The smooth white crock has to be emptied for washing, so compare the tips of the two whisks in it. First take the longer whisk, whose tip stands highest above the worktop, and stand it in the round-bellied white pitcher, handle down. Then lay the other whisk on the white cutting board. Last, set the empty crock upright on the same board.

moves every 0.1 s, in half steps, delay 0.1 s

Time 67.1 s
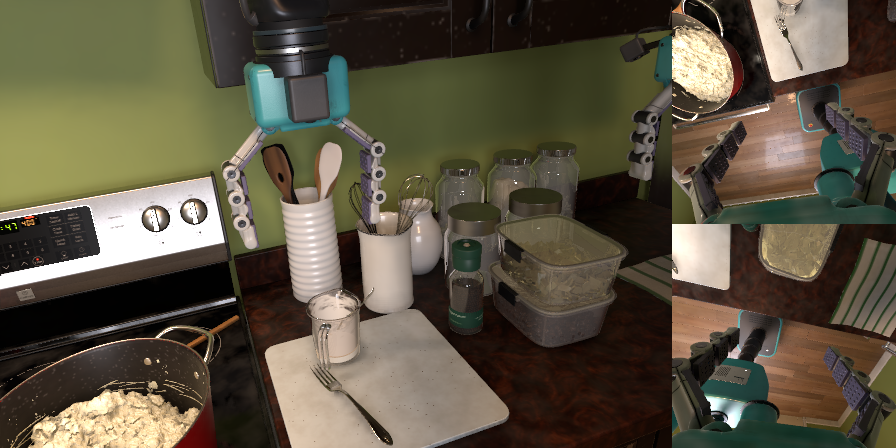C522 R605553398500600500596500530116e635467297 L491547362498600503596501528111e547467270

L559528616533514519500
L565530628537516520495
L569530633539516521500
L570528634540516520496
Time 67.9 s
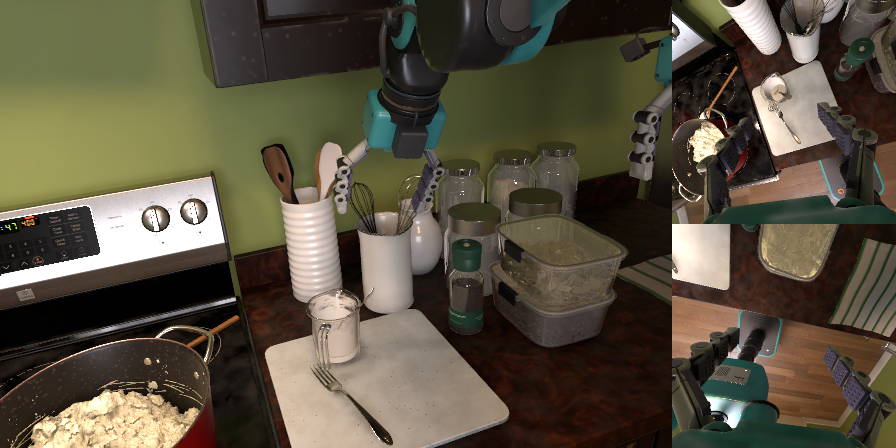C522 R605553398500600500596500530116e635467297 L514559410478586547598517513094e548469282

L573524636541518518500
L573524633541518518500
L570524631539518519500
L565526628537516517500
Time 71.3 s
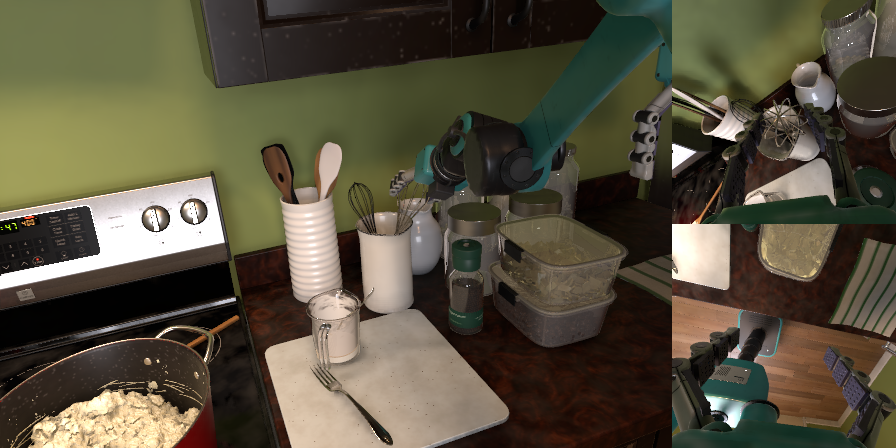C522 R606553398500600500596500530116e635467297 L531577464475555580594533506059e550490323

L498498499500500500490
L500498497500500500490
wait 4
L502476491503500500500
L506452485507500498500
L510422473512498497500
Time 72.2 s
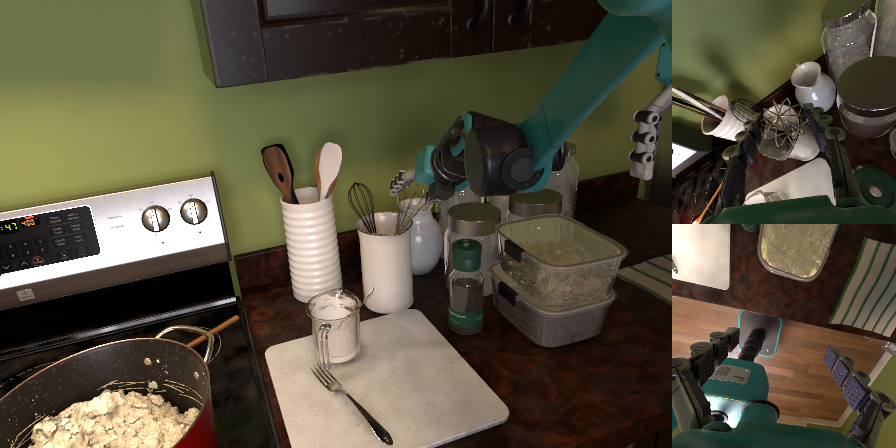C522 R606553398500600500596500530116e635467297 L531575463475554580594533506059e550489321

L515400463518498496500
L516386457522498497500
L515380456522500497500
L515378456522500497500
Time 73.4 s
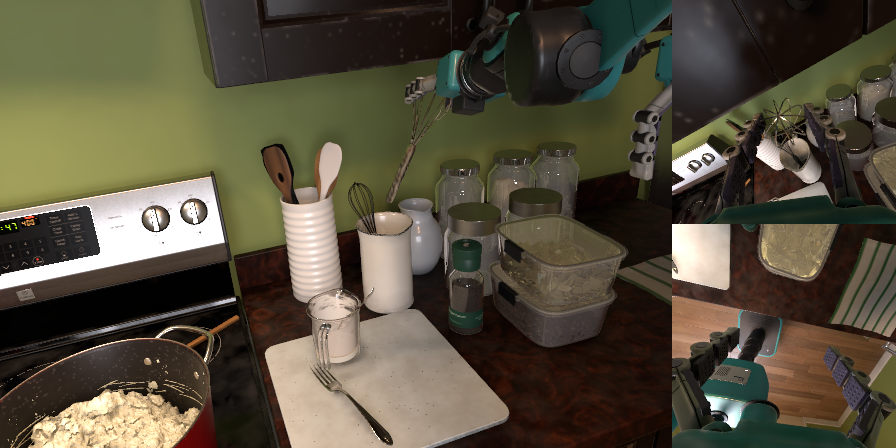C522 R606553398500600500596500530116e635467297 L538531451480529594597522514059e551473295

L516520552509502482500
L515530553505502484500
L513532547501502486500
L507522528
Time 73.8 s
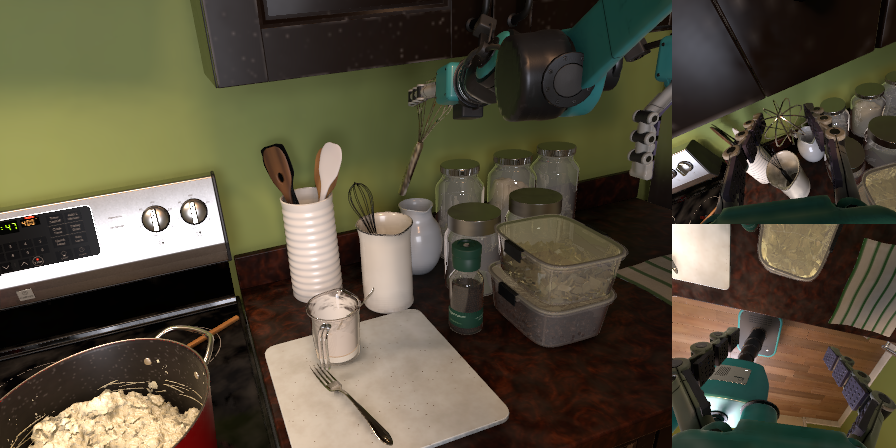C522 R606553398500600500596500530116e635467297 L540534460483526595598512514059e551476302

L504508511
hold
hold
hold
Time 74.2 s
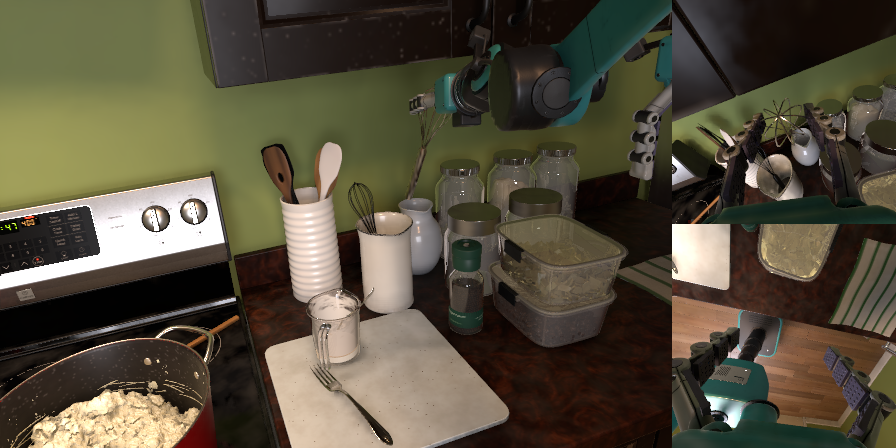C522 R606553398500600500596500530116e635467297 L541538464485527595599509513059e551478307

L500512513498498496500
L501528528493498492500
L503550550488496489500
L504564565483496490500
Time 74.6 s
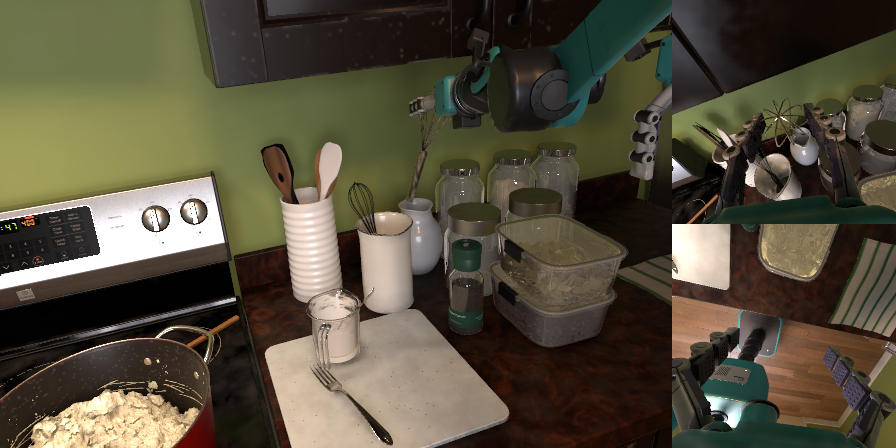C522 R606553398500600500596500530116e635467297 L541541467485530594599506514059e552481312

L501576576477494491500
L497580578476494492500
L497586572476494495500
L498588563478496496500
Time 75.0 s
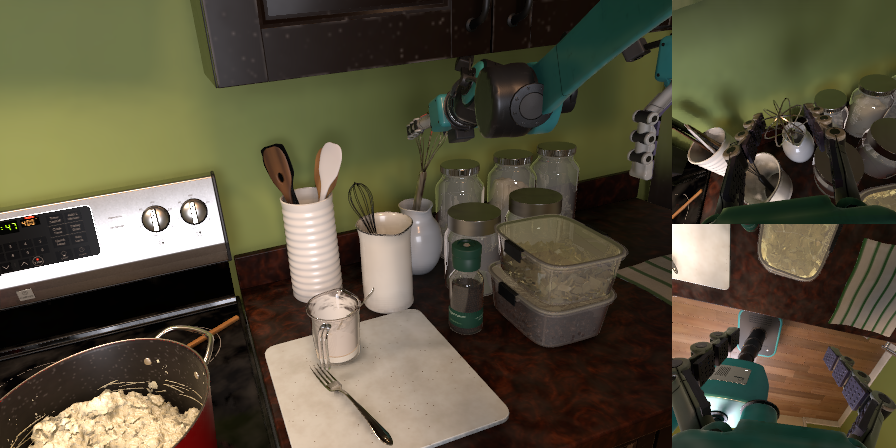C522 R606553398500600500596500530116e635467297 L541555481483543589598503517059e552493326

L499582549481496499500
L501572536486498499500
L502554521488498499500
L502538514492500501500
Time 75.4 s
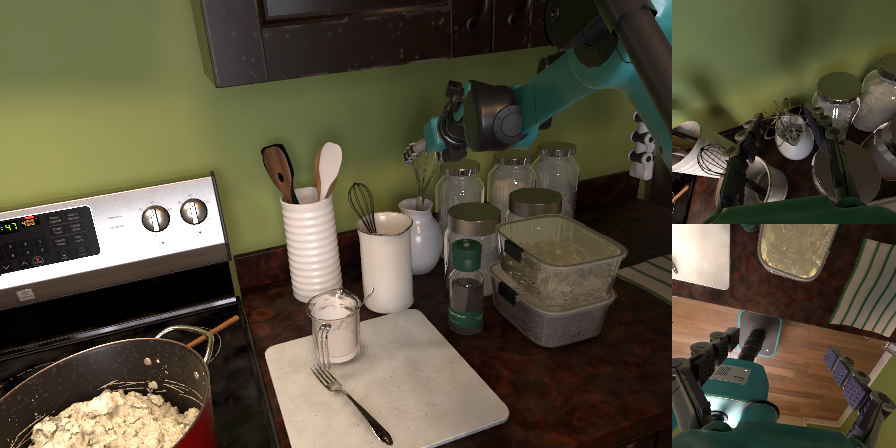C522 R606553398500600500596500530116e635467297 L541570490482552583598504519059e552505336

L501520506494500501500
hold
hold
hold
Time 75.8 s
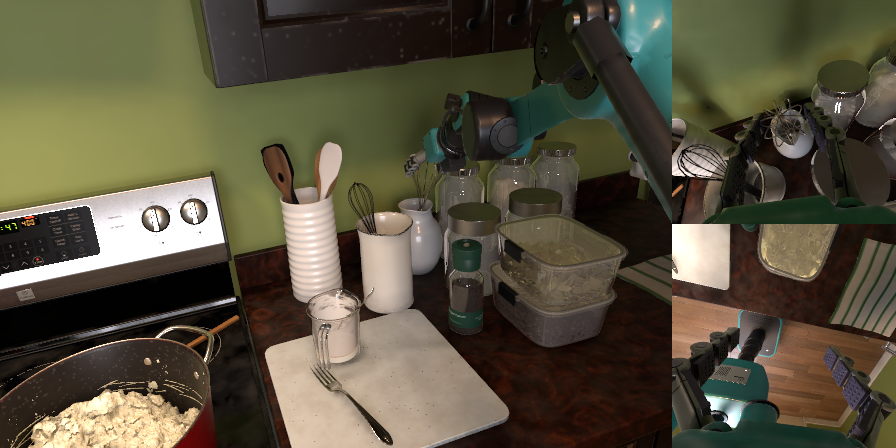C522 R606553398500600500596500530116e635467297 L542574491482555581598505519059e552507338

L498496496500500500529
hold
hold
hold
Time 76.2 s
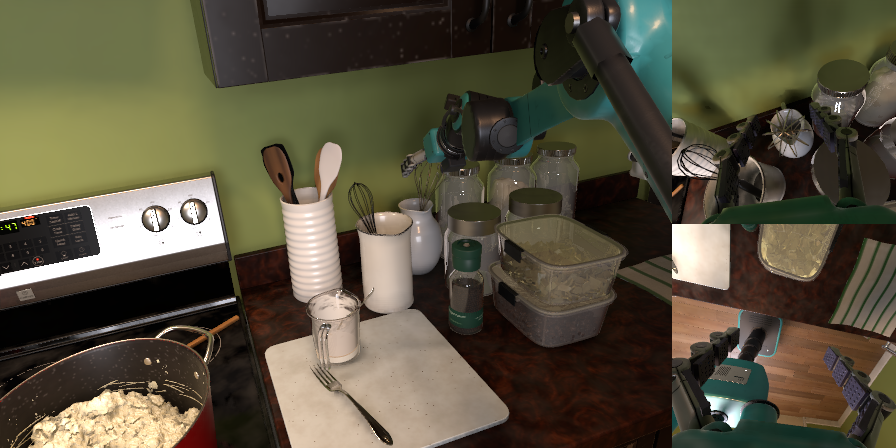C522 R606553398500600500596500530116e635467297 L541574491482555581598505519089e552507338

hold
hold
L504484481
L506472462501500498500
L502458437502500494500
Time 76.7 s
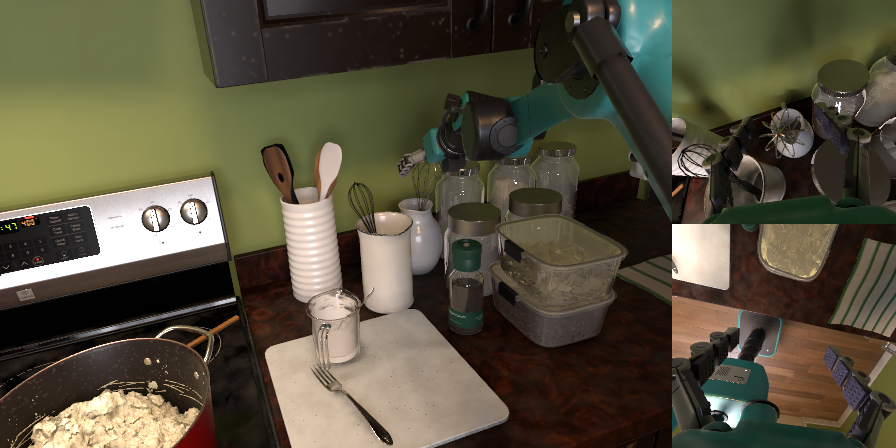C522 R606553398500600500596500530116e635467297 L542573490482555581598505519088e552504335

L488454422506498489500
L469462415510492487500
L451476419512486487493
L426500428516476492500
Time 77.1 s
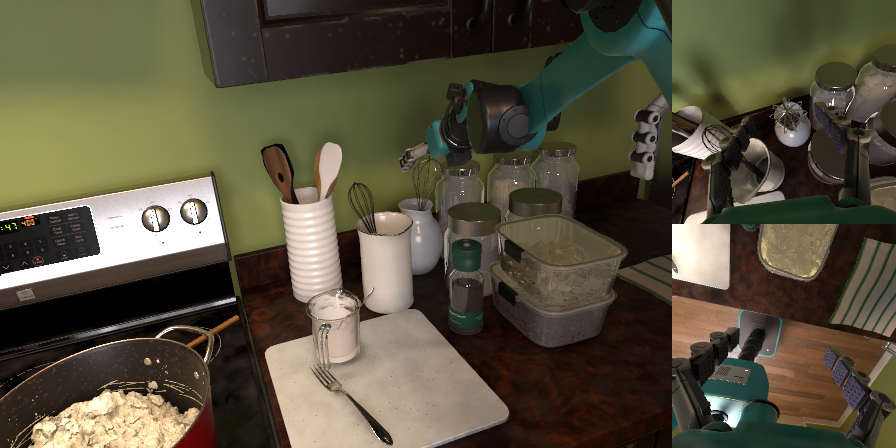C522 R606553397500600500596500530116e635467297 L539566477483553583598498521088e551492325

L407518441518468496488
L396534456517464500500
L395540470516462502500
L411540486513468502500
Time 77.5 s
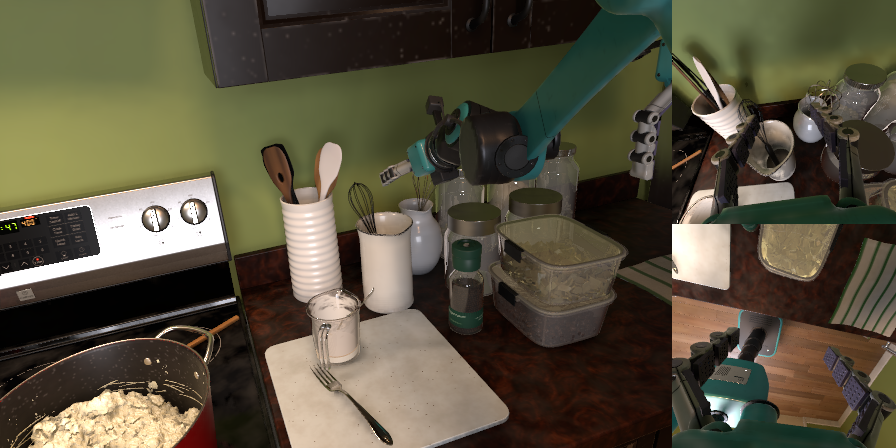C522 R606553398500600500596500530116e635467297 L526569468472546584593493535076e549490323

L433532500510478503500
L461518506506486502500
L480506503
hold
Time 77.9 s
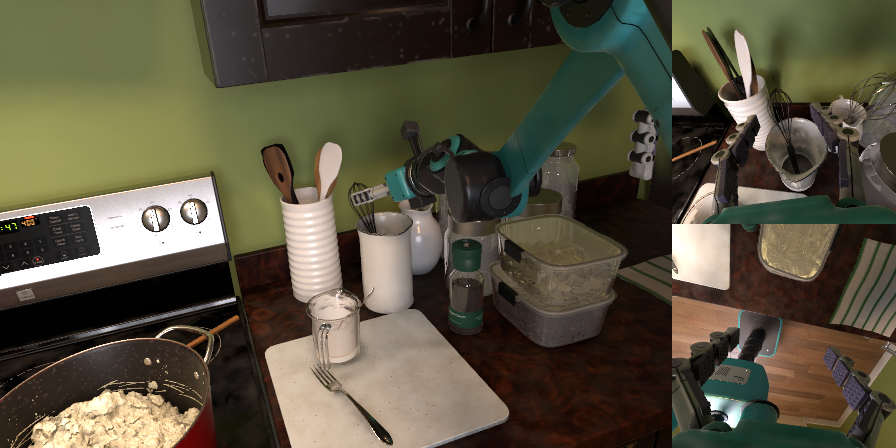C522 R606553398500600500596500530116e635467297 L513576467458539582587491549076e547496328

hold
hold
L492506514502502501500
L482514531
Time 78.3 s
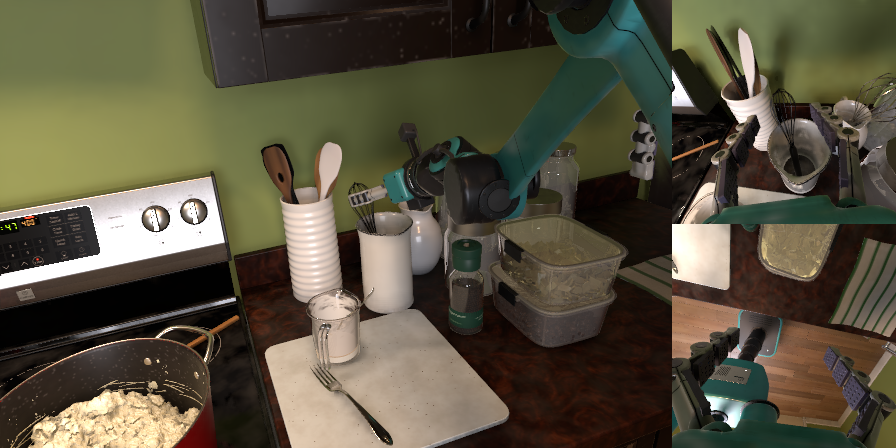C522 R606553398500600500596500530116e635467297 L512576467457539582586491550076e546496329

L471522546
L470522550
L475518544
L482512531
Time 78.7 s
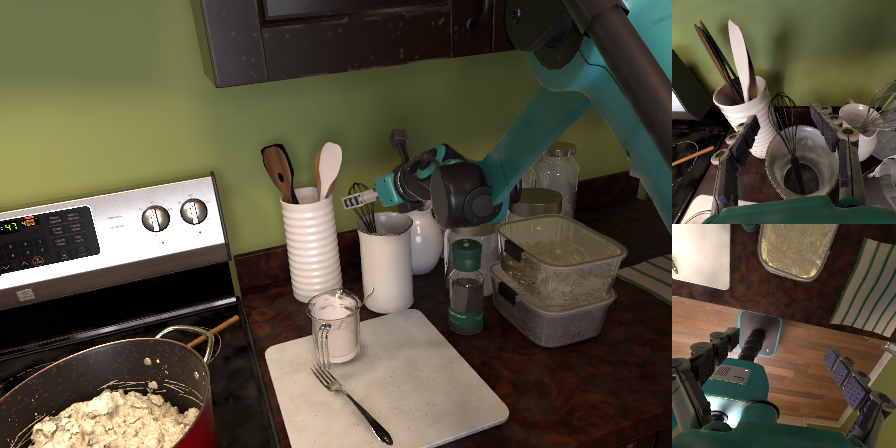C522 R606553398500600500596500530116e635467297 L508580475458539582587491549076e544504335

L490504517
L496500505
hold
L500496497502500501460
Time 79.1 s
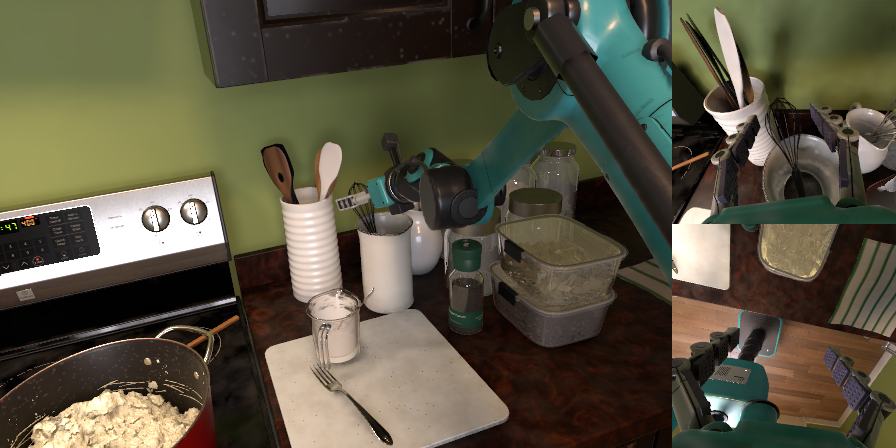C522 R606553398500600500596500530116e635467297 L506582479458539582587491549076e543506336

L500496497502500501460
L500496497500500500460
L501498498500500500460
L501496498500500500460
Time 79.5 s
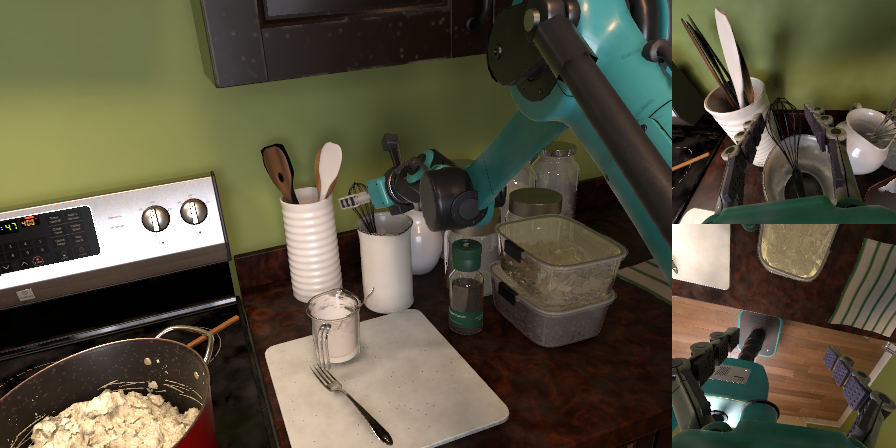C522 R606553398500600500596500530116e635467297 L506582479458538582587491549045e543506336

L500496497500500500490
L500496497501500498490
L500496497501500498490
hold
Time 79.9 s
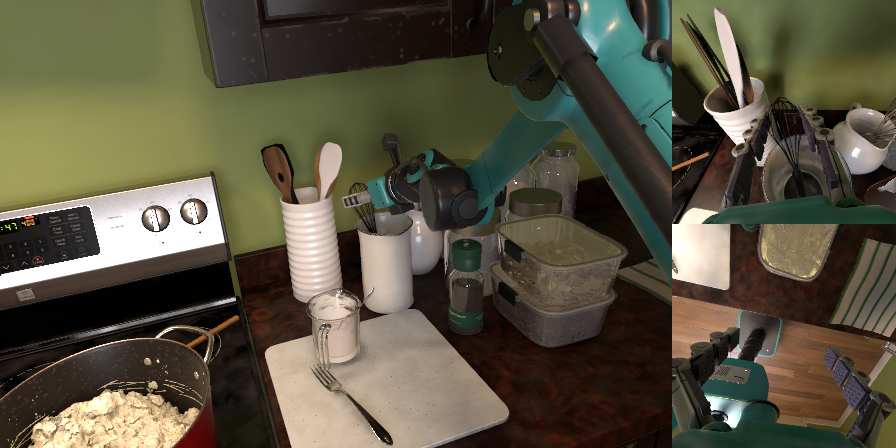C522 R606553398500600500596500530116e635467297 L506582479458538582587491549044e543506336

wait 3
L491478486508498496500
L481458471514496491500
L467432451525494483500
L457414441529494477500
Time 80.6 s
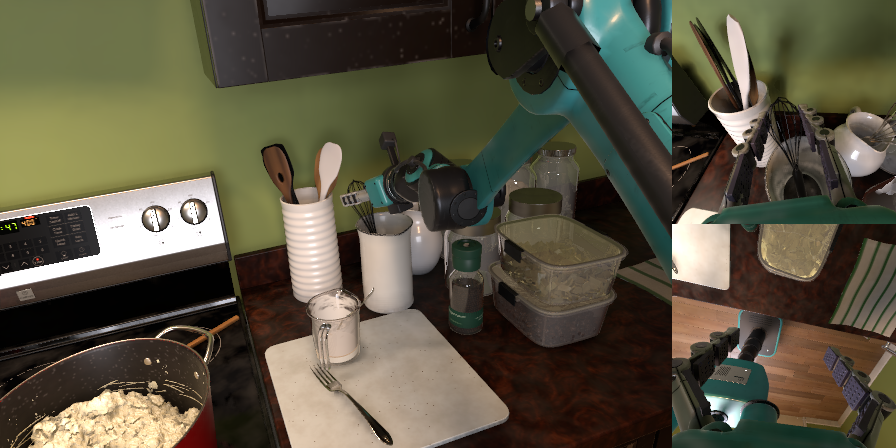C522 R606553398500600500596500530116e635467297 L504578476458535584586485549044e542502333

L446402438533492472500
L440398443533490469500
L434398454531488465500
L435400464526488462500
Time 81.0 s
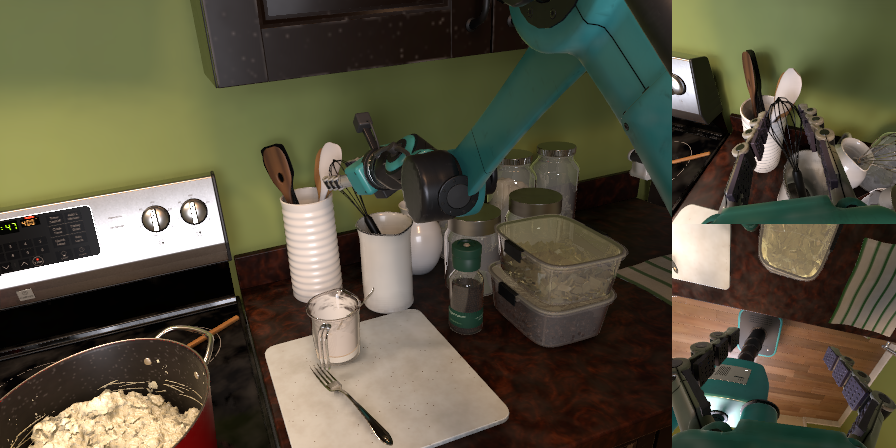C522 R606553397500600500596500530116e635467297 L495561466459526587579462549044e539491322

L438410469519488461500
L446424472515490463500
L463446473508492469500
L479468475502494474500
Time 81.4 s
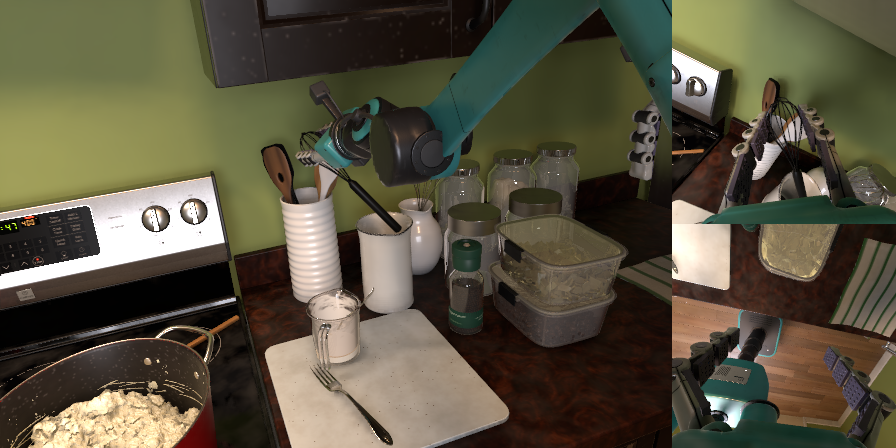C522 R605553398500600500596500530116e635467297 L486548461459526587565442548044e537485315

L496492475493498480500
L507512473485500484500
L519536471474506488500
L527556470464510491500
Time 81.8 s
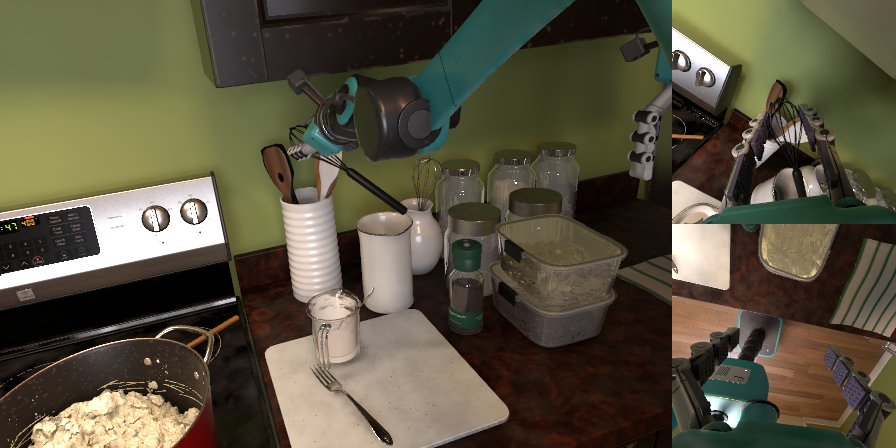C522 R605553398500600500596500530116e635467297 L484547457461535585555435552044e537482310

L532570474458514494500
L535578476456516495500
L538584479455518497500
L538588479455518497500
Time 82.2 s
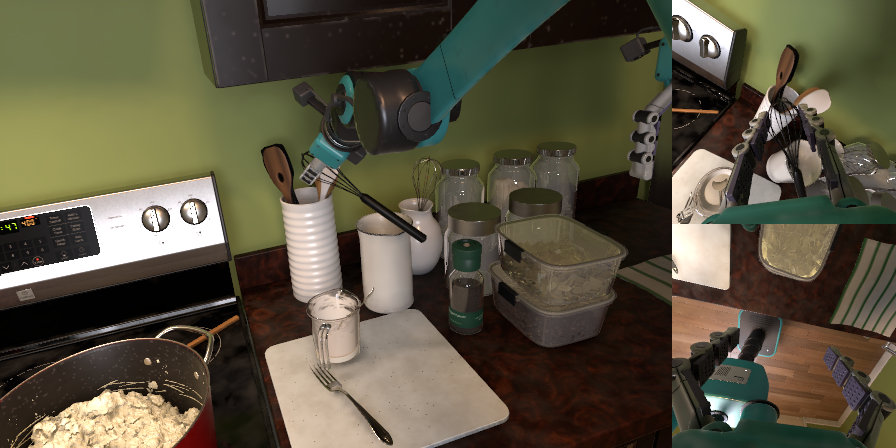C522 R605553398500600500596500530116e635467297 L489560452469556577557447562044e537483311

L539588477455520497500
L539590477458520496500
L542590476458522496500
L544592478458524496500
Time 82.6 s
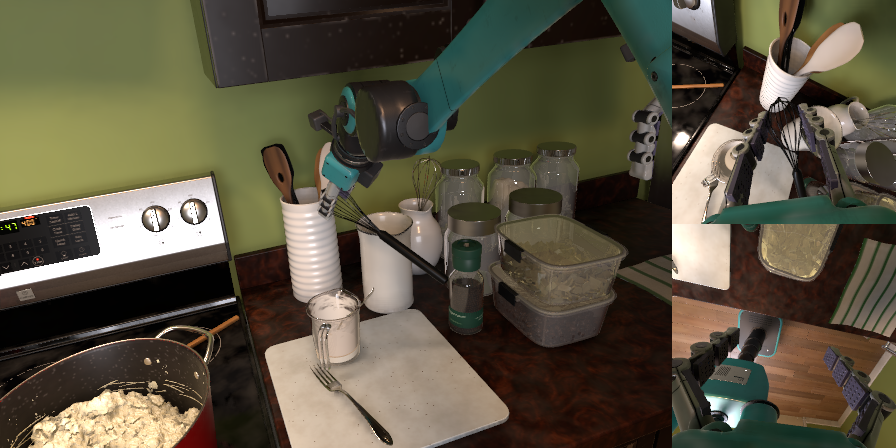C522 R606553398500600500596500530116e635467297 L496576449479575562564463567044e536487317

L545592479458524496500
L545594479458526496500
L546596482460526498500
L549596484460526498500
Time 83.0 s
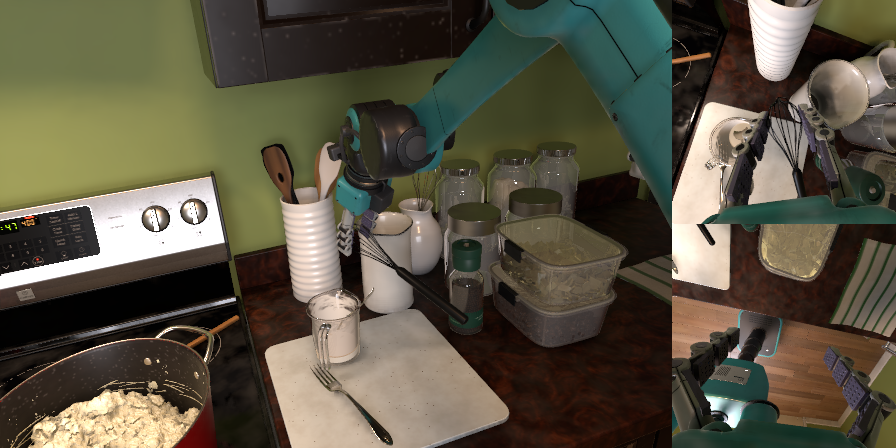C522 R606553398500600500596500530116e635467297 L504593446489589544574478564044e535495326

L551598485462528497500
L552598486462528497500
L544588488470524497500
L536572489476520499500
